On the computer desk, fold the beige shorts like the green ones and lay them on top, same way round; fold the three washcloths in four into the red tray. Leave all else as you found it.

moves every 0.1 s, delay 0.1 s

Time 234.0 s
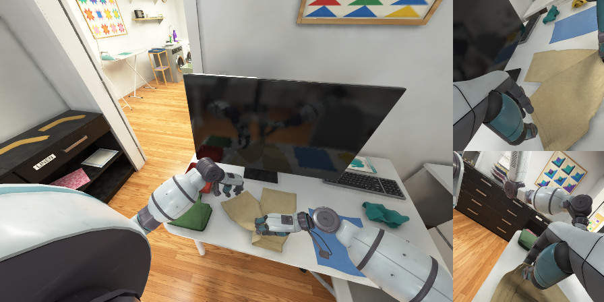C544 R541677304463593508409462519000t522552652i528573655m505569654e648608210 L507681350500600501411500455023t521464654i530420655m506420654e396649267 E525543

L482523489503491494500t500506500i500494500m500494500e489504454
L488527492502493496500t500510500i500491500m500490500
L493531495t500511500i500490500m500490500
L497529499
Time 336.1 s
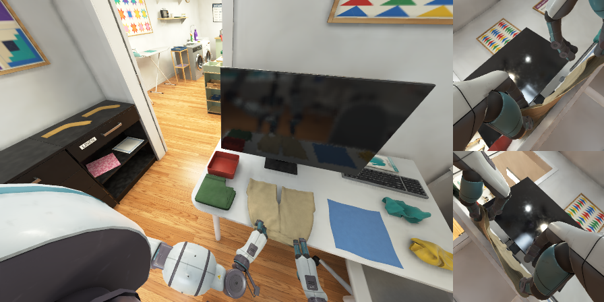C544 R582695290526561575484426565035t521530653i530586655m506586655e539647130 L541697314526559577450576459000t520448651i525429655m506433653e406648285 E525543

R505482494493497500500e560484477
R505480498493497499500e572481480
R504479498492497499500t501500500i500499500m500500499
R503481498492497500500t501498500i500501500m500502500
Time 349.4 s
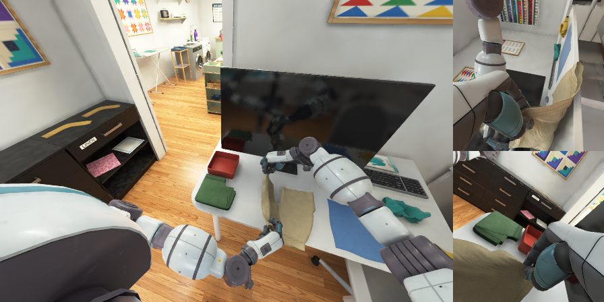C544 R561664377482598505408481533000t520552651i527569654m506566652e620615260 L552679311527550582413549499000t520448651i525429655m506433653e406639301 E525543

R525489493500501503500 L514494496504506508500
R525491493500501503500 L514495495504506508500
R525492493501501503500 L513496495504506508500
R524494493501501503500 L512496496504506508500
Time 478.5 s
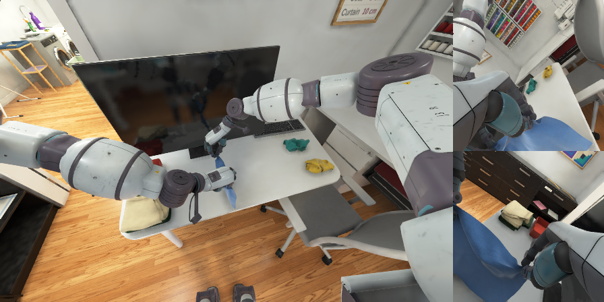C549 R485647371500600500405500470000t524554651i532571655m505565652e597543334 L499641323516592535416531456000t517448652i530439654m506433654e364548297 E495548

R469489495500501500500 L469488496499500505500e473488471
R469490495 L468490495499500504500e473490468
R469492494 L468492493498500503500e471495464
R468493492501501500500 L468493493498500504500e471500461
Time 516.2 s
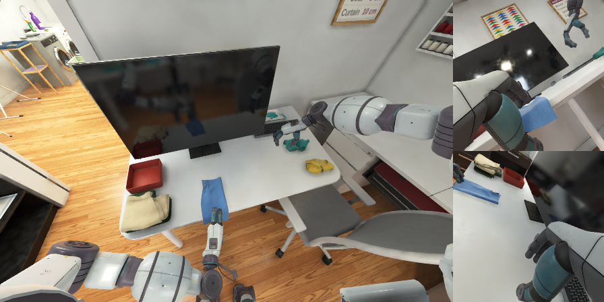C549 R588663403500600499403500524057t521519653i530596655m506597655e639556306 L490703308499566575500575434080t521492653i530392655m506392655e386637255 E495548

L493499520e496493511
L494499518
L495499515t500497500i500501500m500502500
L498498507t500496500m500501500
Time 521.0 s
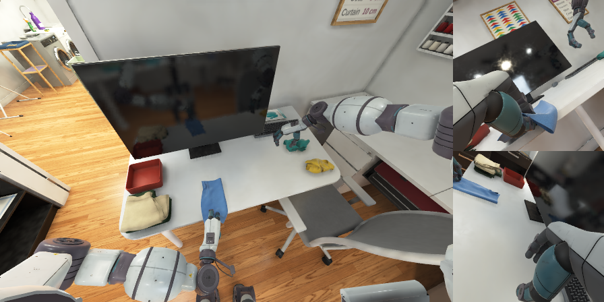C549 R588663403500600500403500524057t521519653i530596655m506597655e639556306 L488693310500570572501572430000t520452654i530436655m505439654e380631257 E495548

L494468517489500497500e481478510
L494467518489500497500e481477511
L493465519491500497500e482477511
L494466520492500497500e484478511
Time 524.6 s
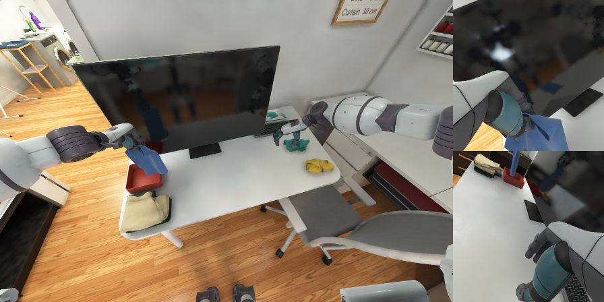C549 R588663403500600499403500524057t521519653i530596655m506597655e639556306 L403621357514596525509524403000t521452654i530436655m505439654e330553225 E495548

L465500496
L468501496499500500500
L473501496
L479501497
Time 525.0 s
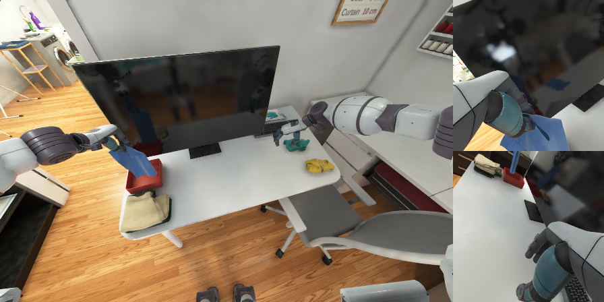C549 R588663403500600499403500524057t521519653i530596655m506597655e639556306 L389622356514596524509523403000t521452654i530436655m505439654e329550218 E495548

L488501498
hold
L500500500
hold
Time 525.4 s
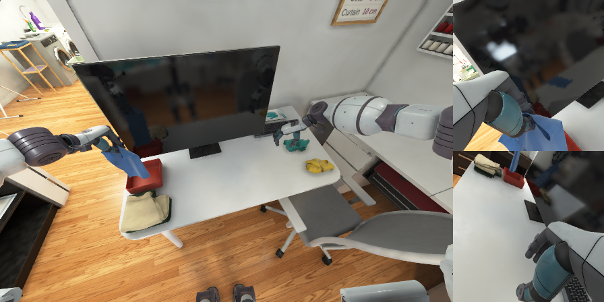C549 R588663403500600499403500524057t521519653i530596655m506597655e639556306 L385622355514596524509523403000t521452654i530436655m505439654e329549216 E495548

hold
hold
L500500501
L500501501
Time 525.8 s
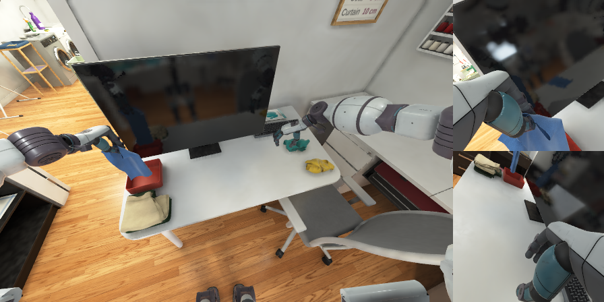C549 R588663403500600499403500524057t521519653i530596655m506597655e639556306 L385622355514596524509523403000t521452654i530436655m505439654e329549216 E495548

L500501501
hold
hold
hold
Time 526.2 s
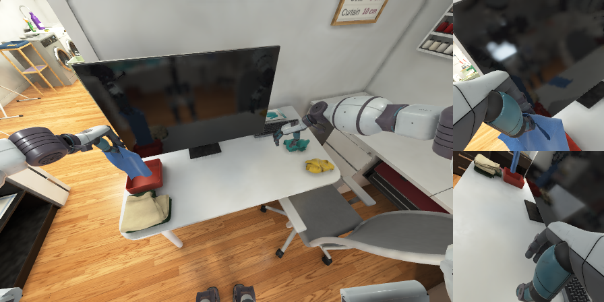C549 R588663403500600499403500524057t521519653i530596655m506597655e639556306 L385622355514596524509523403000t521452654i530436655m505439654e329549216 E495548

hold
hold
hold
hold
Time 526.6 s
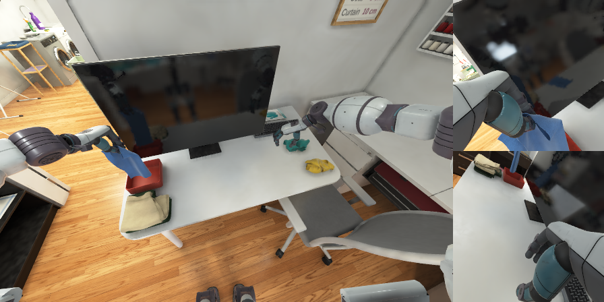C549 R588663403500600499403500524057t521519653i530596655m506597655e639556306 L385622356514596524509523403000t521452654i530436655m505439654e329549216 E495548

hold
hold
hold
hold
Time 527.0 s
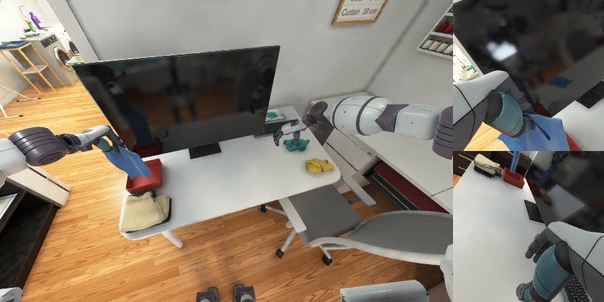C549 R588663403500600499403500524057t521519653i530596655m506597655e639556306 L385622355514596524509523403000t521452654i530436655m505439654e329549216 E495548

R497500499500501499500 L507500500
R494500497500502499500 L515500499
R491500496500503498500 L524500499
R491500495499504498500i500501500 L529501499
R488500494499504498500 L533501499
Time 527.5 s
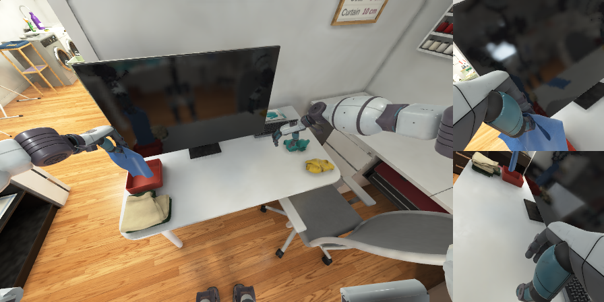C549 R586663402502600499404502527057t521519653i530596655m506597655e640554306 L391622355514596524509523403000t521452654i530436655m505439654e330551220 E495548

R487501492499504497500t500499500 L535501499
R485501492499504497500 L536501499e502506520
R486500492499505497500 L535502500
R486501491499505497500 L535503501
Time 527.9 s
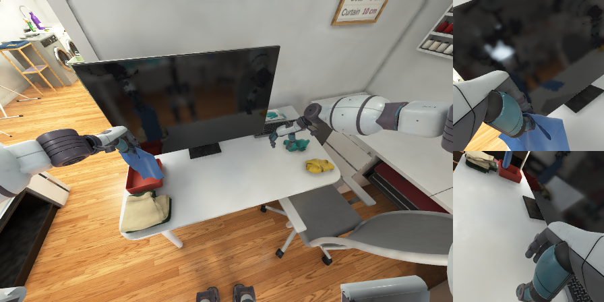C549 R581663399506600498405506532058t521519653i530597655m506597655e640551306 L404623355514596524509523403000t521452654i530436655m505439654e330553225 E495548

R485501491499504497500i500501500m500501500e500495500 L535504501
R485502491499504497500 L535503501
R485501491499505498500t500499500 L535503502
R484500490499505498500e498493502 L535503503
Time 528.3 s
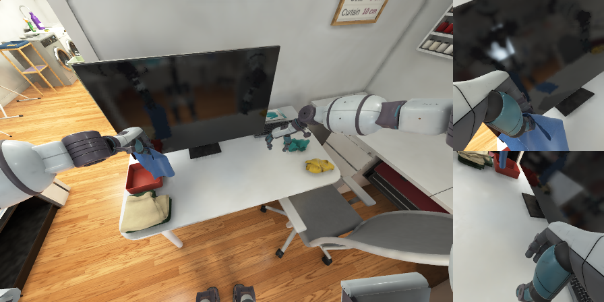C549 R575664395510599495408511539059t521519653i530598655m505598655e640548306 L420624355514596524509523403000t521452654i530436655m505439654e333559238 E495548

R484501490499504497500i500501500m500501500e499497501 L535504504
R484502490499504498500e499498501 L536504505
R484502490499505499500t500499500i500501500m500501500e500499500 L537505506
R484501490500505499500i500501500e501501499 L539505507
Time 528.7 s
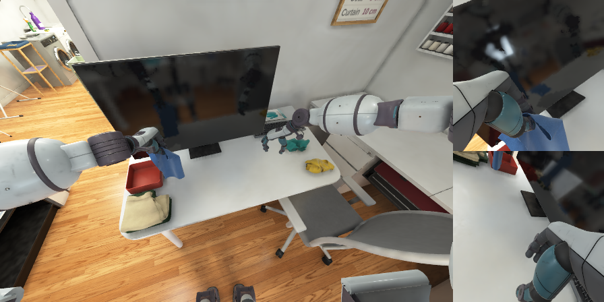C549 R569664391513599494411514544060t521518653i530598655m505598655e639547307 L432626357514596524509523403000t521452654i530436655m505439654e336563247 E495548

R484501489500505499500t500498500i500501500m500501500e502503498 L540506507e518515537
R484503488499505500500e500501500 L541508507e520516538
R484502488499505500500i500501500m500501500e499500501 L541508508501500500500e522517537
R483502488500505499500e498499502 L539511508
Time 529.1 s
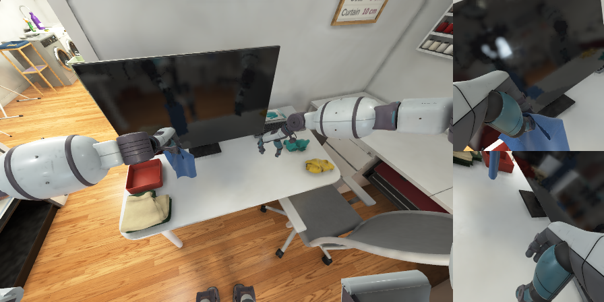C549 R562665387513599492415516551062t521516653i530599655m505599655e639547307 L450628360514596524509523403000t521452654i530436655m505439654e345572266 E495548

R482502487500505499500t500499500i500501500m500501500e499501501 L537511507
R482502486500505499500i500501500e498500502 L533510507
R482502485500505500500i500501500m500501500e499503501 L529511506
R481503484500505500500t500499500i500501500m500501500e498502502 L523513504
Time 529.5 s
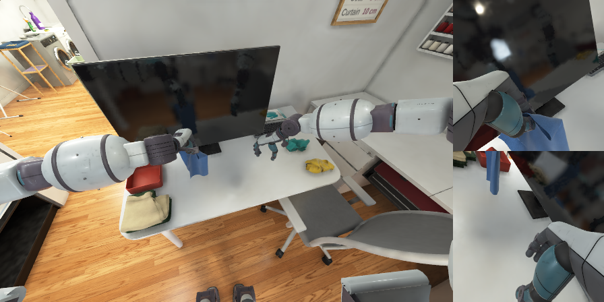C549 R555666381514599490419517557064t521516653i530600655m505600655e638547308 L465633363514596524509523403000t521452654i530436655m505439654e354578278 E495548

R480503483500505500500i500501500m500502500 L518514502
R478503480500507500500t500498500i500502500 L512516498501500500500
R476503477501508501500 L509518493502500500500
R475504474501509502500t501498500i500502500m500502500 L508520487
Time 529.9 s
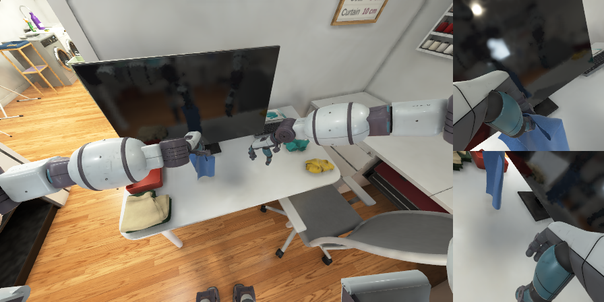C549 R546667373513599489425517564067t521514653i530602655m505602655e638548308 L472639363513596525509524403000t521452654i530436655m505439654e359584280 E495548

R477504472501508502500 L508521483503500501500
R481504472502507502500t500498500 L507522481504500501500e504516494
R484505473504505503500i500501500 L507524480505500502500e504517493
R486506473504504504500m500501500 L507524479506500502500e505520492
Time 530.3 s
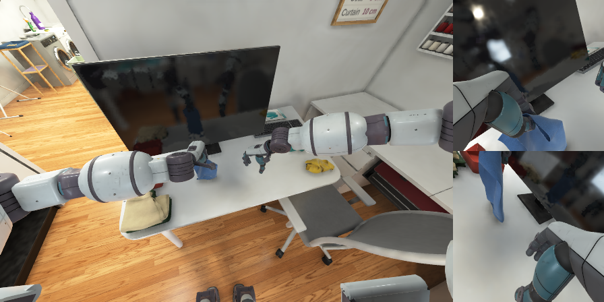C549 R537669363509599491432513572070t521513653i530603655m505603655e640555305 L475648357512595529508528404000t521452654i530436655m505439654e361591278 E495548

R488507472504504504500t500499500i500502500 L507525476507500502500e505523490
R489507472504504504500t500499500m500502500 L507526474507500502500e505524488
R490507472504503504500 L508526473507500502500e506524488
R490507472504503504500t500499500i500501500 L508525472507500502500e507524487
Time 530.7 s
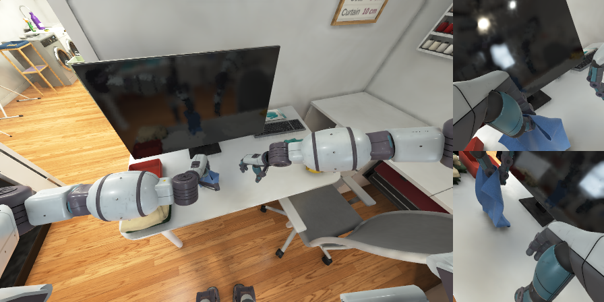C549 R532671352504600496435505576072t521512653i530605655m505605655e644563299 L477658347510592538507537408000t521452654i530436655m505439654e363600274 E495548

R491509471504503503500t500498500i500501500 L507527470507500502500e507524487
R491508472505503503500m500501500 L507525471507500502500
R492508475504503503500 L507523474506500502500
R495505484502502503500 L505514483504500501500
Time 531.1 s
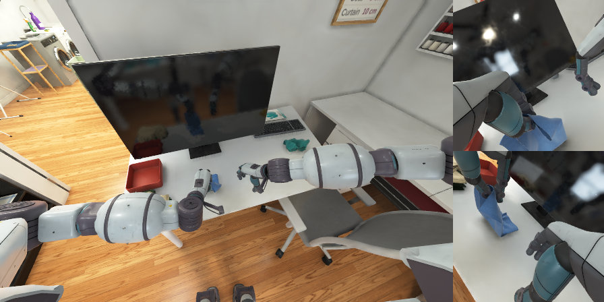C549 R528675340499600502438498579075t521510653i530605655m505606655e647572293 L480668336507588547506546412000t521452654i530436655m505439654e366610268 E495548

R498502494
L500501500
R500502500500500500500
R500501500
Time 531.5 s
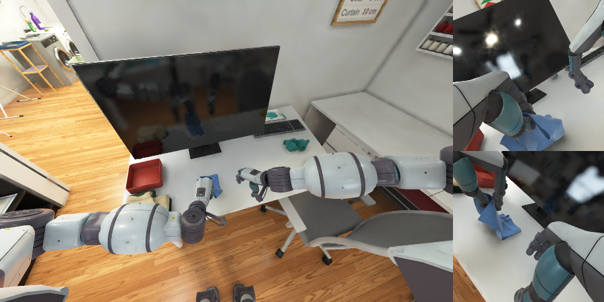C549 R527675338497600504440495580075t521510653i530605655m505606655e647574292 L481670333507587549506549413000t521452654i530436655m505439654e367612267 E495548

hold
hold
hold
hold
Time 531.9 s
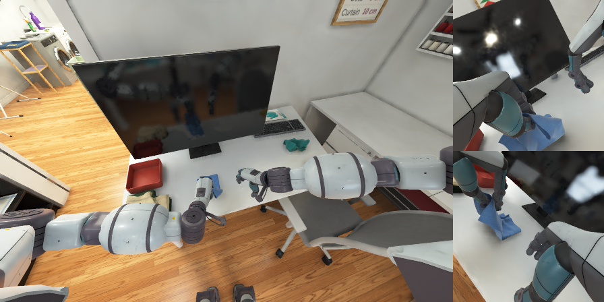C549 R527675338497600504440495580075t521510653i530605655m505606655e647574292 L481670333507587549506549413000t521452654i530436655m505439654e367612268 E495548

R500499500
hold
R500499500
hold
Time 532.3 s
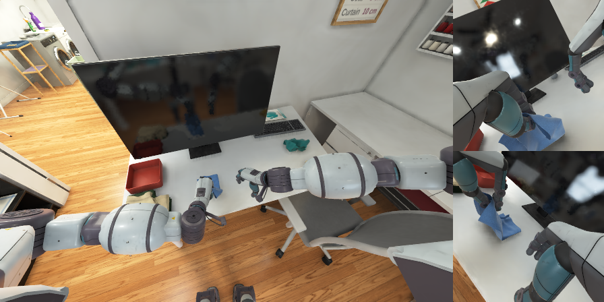C549 R527675338497600504440495580075t521510653i530605655m505606655e647573292 L481670333507587549506549413000t521452654i530436655m505439654e367612267 E495548

hold
hold
R496503488504500503500i500501500 L503508488502500501500
R493507476507500506500t500499500m501501500e507519482 L506517475505500502500e508516491
R491511467509500507500i500501500e508525476 L509523465507500502500e511523488
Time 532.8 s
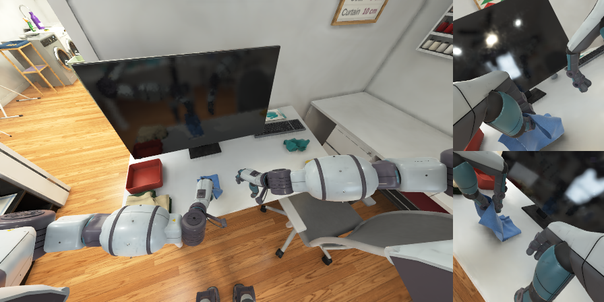C549 R525677333494599508440490579076t521510653i530606655m505606655e649577288 L482673328506586551505551414000t521452654i530436655m505439654e368615265 E495548

R491509467511499507500t500499500i500501500m500501500e507526475 L510520466508500502500e513523487
R490510468510499508500m500501500 L510521466508500502500e514524485
R491511469510500508500t500499500i500501500m500501500 L509521468507500502500e514523486
R493512472510500508500 L509521471507500502500e514521487
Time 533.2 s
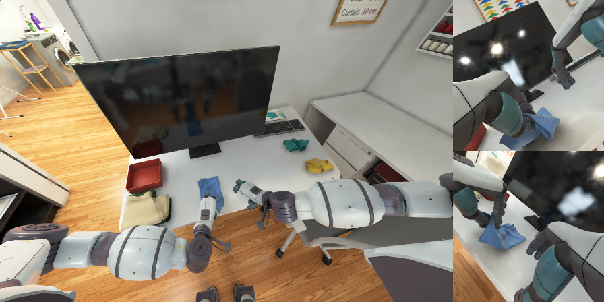C549 R521680322483596522441473576078t521509653i530607655m506607655e651587279 L486681316504580560504560420000t521452654i530436655m505439654e373624260 E495548

R494513474510499508500t500499500i500501500m500501500 L508519474507500502500e514519488
R497513479510499508500 L506517479507500502500e513516490
R498514482510499508500 L504516483506500502500e511514492
R500514486510500508500 L503514488505500502500e509511494
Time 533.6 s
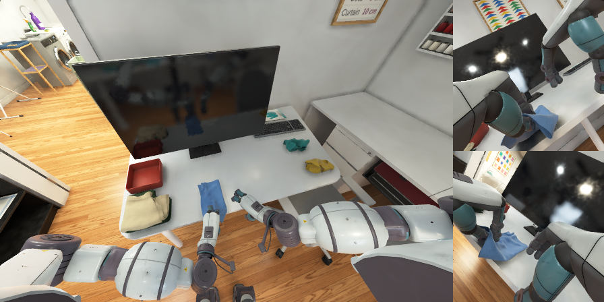C549 R519684314474591533444458571079t521508653i530608655m506608655e652594272 L488687308502574567502567426000t520452654i530436655m505439654e377629257 E495548

R501515488510499508500 L503513491504500501500
R502515490510499508500 L502512493504500501500
R501516491509498507500 L502511492504500501500
R500515492509499507500 L502510494504500501500
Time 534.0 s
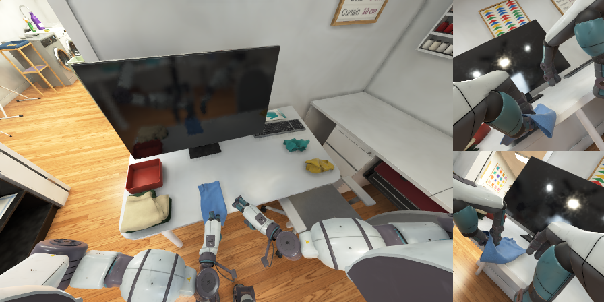C549 R519690309463581545449442563079t521508653i530608655m506608655e651602262 L489693303500570572501572430000t520452654i530436655m505439654e381634253 E495548

R501514494508499507500 L501508497503500501500
R501512496507499506500 L500506498503500501500
R501510499505499504500 L500505499
R500506499503499502500
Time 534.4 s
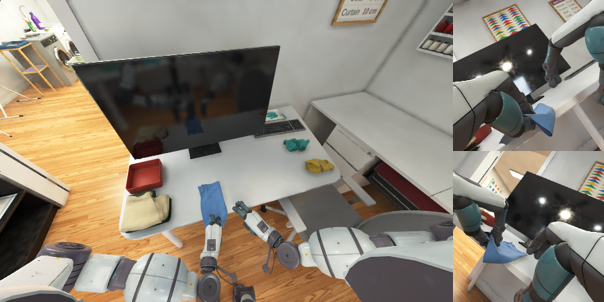C549 R519695308456573552453432556079t521508653i530608655m506608655e649607260 L490695303499566575500575434000t520452654i530436655m505439654e383636252 E495548

hold
hold
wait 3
R500499500 L500499499
hold
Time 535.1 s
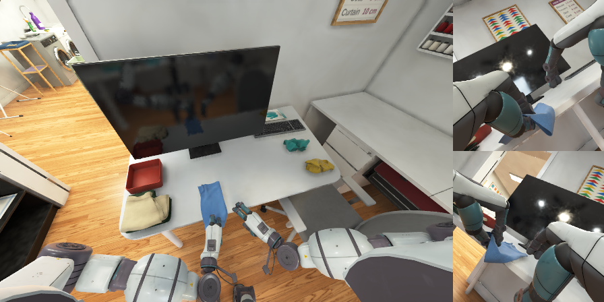C549 R519695308455572553453431555079t521508653i530608655m506608655e649608260 L490696303499567575500575433000t520452654i530436655m505439654e383636252 E495548

hold
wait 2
L499502504
L498504508e501498505
L497504510e500497507
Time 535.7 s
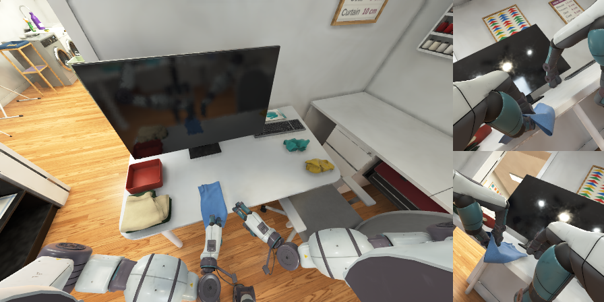C549 R519695308455572553453431555079t521508653i530608655m506608655e649608260 L489696303499567575500575433000t520452654i530436655m505439654e383636253 E495548

L497503510t505463484i498527488
L498502507t504472489i499519492m501505497
L499500505t502486495i499508496m501500499
L500500503t501499499i500493501m501492501
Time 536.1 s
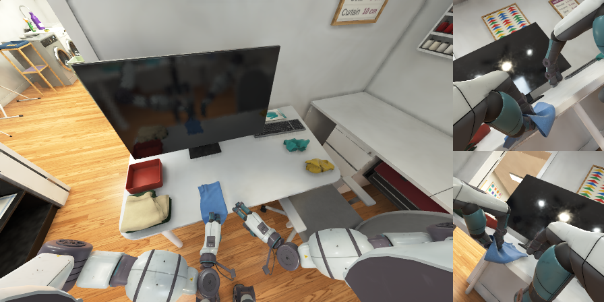C549 R519695308455572553453431555079t521508653i530608655m506608655e649608260 L489697306500567575500575433000t520453654i529437655m505440653e383635254 E495548

L500501504t502496499i501496500m500495501
L500501504t501501499i501497498m500493501
L499501504t501501500m500497500
L499502503t501506500i500496498m500493500
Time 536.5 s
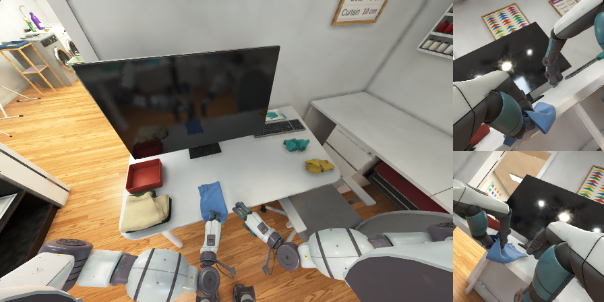C549 R519695308455572553453431555079t521508653i530608655m506608655e649608260 L489697308499567575500575433000t521451653i530431655m506433654e383635255 E495548

L500502503t501505501
L500503503t501509501i500493500m500493501
L500503504i500497501m500497501
L500503504t500509500i500495501m500496500
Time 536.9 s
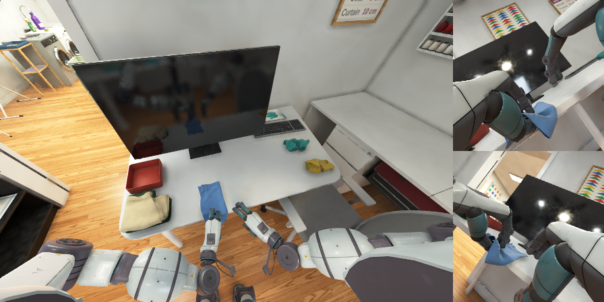C549 R519695308455572553453431555079t521508653i530608655m506608655e649608260 L488698309499567575500575433012t522458653i530426653m506425654e383635255 E495548

L500502504i500499501m500499500
L500503504t500508500i500496501m500495500
L500503504t499505499i500498500m500497500
L500503503t499506499i500495500m500495500
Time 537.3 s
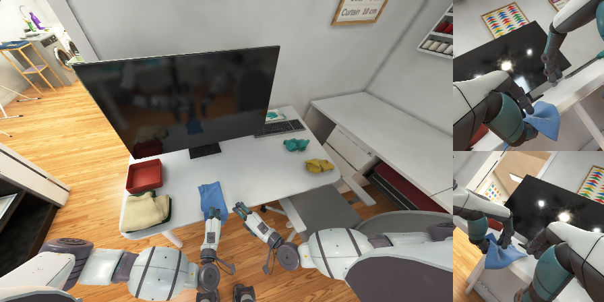C549 R519695308455572553453431555079t521508653i530608655m506608655e649608260 L488699310499566575500575434024t522467653i530422655m506422655e384635255 E495548

L500502503t499502500i500497500m500498500
R499501500 L500502503t500502500i500495500m500495500
R497502499 L499502503t500500501i500496500
R494503499 L499502504t500503500i500493500m500493500
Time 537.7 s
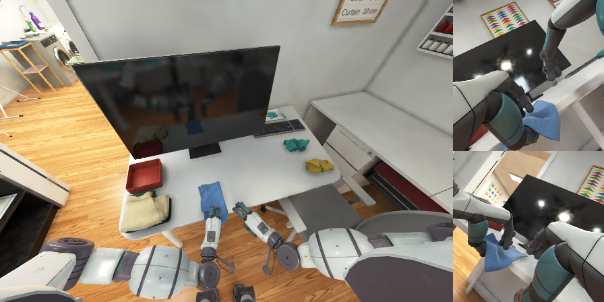C549 R519695308455572553453431555079t521508653i530608655m506608655e649608260 L488700312499567575500575433033t521471653i530418655m506417654e384635255 E495548

R492503499501500501500 L499503505t500500501i500497500m500497500
R490504499 L499503507t500503500i500495500m500495500
R488506498501499501500e491509505 L499504507t499500500i500499500m500498500e502498505
R487507498501499501500e490510506 L499503507t500503499i500495500m500495500
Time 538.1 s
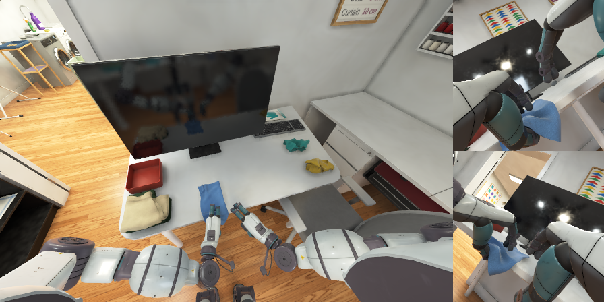C549 R515697307455571554454430554079t521508653i530608655m506608655e646612261 L488701314499567575500575433043t522475654i530412655m506412655e384635256 E495548

R486506498502499501500 L499503506t500500499i500499500m500499500
R486507497501499501500 L497503504500503500500t500503499i500496500m500496500
R487506498501499501500 L494501503501506500500t500505500i500494500m500494500
R487506498501499501500 L490501500500509500500t500508500i500491500m500491500
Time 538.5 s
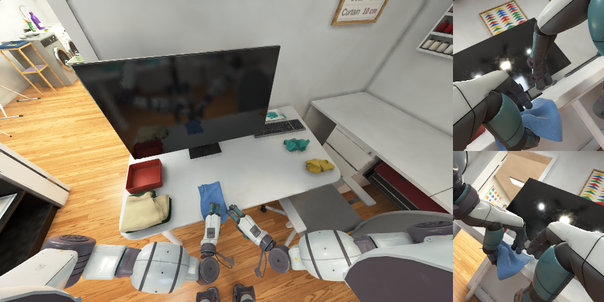C549 R510700306453569554454428552079t521508653i530608655m506608655e641616262 L487702316501566575499575434048t521477653i530409655m506408655e383633258 E495548

R487506498501499501500 L489501497500510500500t500510501i500489500m500489500
R489505499501499501500 L490500497500510500500t500511500i500489500m500489500
R491504499501500501500 L491500497500509500500t500509500i500491500m500491500
R494503499501500501500 L494500498500507500500e489487504
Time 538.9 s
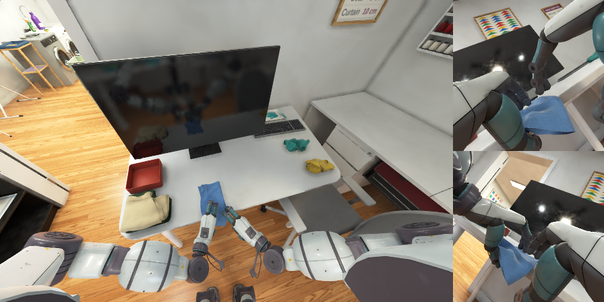C549 R505702305451568555455427550079t521508653i530608655m506608655e638620263 L484702315511566574490575435073t521488653i530395655m506395655e375627258 E495548

R495502499 L496500498499504500500
R498501500 L499499500500502500500
hold
hold
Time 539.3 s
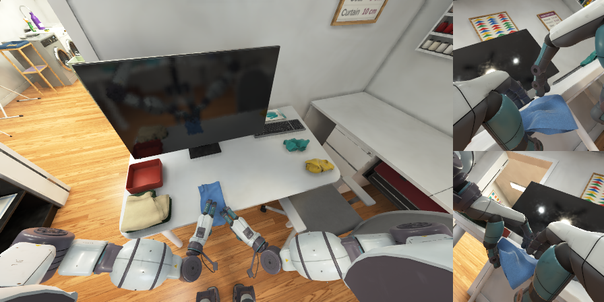C549 R503703305450567555455426550079t521508653i530608655m506608655e637621263 L482702315515566574486575435080t521492653i530392655m506392655e373625259 E495548

hold
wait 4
L498500498t500497500i500501500m500502500
L497499495t500494500i500502500m500501500
L496498493t501483500i499509500m500505500
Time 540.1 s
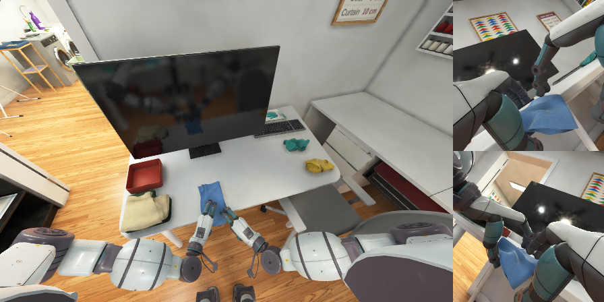C549 R503703305450567555455426550079t521508653i530608655m506608655e637621263 L482702314515566574486575435078t521491653i530392655m506392655e373624258 E495548

L497497493t500497500i500502500m500503500
L497497493t500498500i500504500m500505500
L498497492t500501500i500504500m500505500
L499497492t500497500m500505500
